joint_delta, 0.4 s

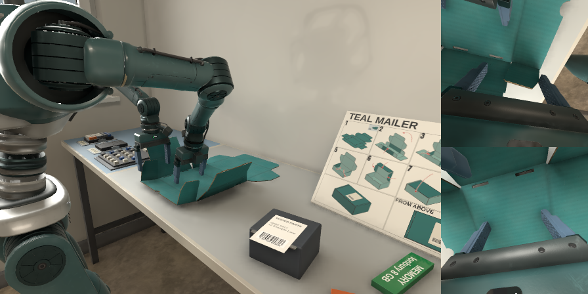R joints 83 6 -121 73 100 -43 -26, 466 36 17, 0 26 -96, 100 -2 0, 100. L joints 88 33 -118 111 77 -63 -9, 375 123 63, 1 0 -100, -100 1 -1, 101. Torso joints 472. Base. Camera -92 -775 422, 63 72 -29, 75 -66 -2

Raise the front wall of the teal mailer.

R480494500475505500476501 L516486531430560480431499 T499
